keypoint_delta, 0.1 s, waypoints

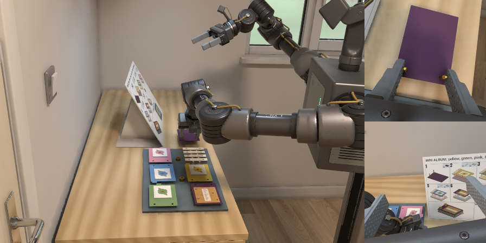R 80 247 1454, -87 41 -26, -30 -2 96, 110. L 56 606 1389, -6 82 57, 99 0 11, 58. Base. Camera 1483, 1 37 93, 100 -4 0

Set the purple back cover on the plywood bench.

R500500499 L500521500494500500506501501 B500500500
